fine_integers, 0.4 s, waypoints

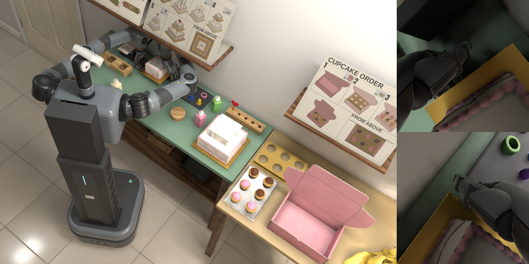R 613 -250 22, 22 41 -89, -41 -79 -46, 0, tips 67 95 79, 27 81 105, 6 85 111, -16 79 106. L 615 -142 33, -30 -56 -77, -37 -68 63, 0, tips 67 -95 79, 27 -81 105, 6 -85 110, -16 -79 105. Base. Camera -944 -500 1632, 58 0 -81, 14 -99 10
61325,-25027,2243,-25931,6397,-1681,0,6655,9494,7924,2726,8129,10491,560,8501,11061,-1576,7879,10585,61473,-14247,3268,23945,-6001,-2127,0,6667,-9512,7913,2722,-8078,10456,560,-8535,11041,-1579,-7902,10531,0,0,0

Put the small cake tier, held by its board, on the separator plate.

61698,-24447,3452,-25830,6484,-1744,0,6587,9519,7932,2681,8126,10485,560,8489,11169,-1541,7869,10580,60911,-15422,4268,23810,-5946,-2175,0,6664,-9566,7898,2717,-8092,10500,560,-8627,11229,-1584,-7972,10533,1,0,0
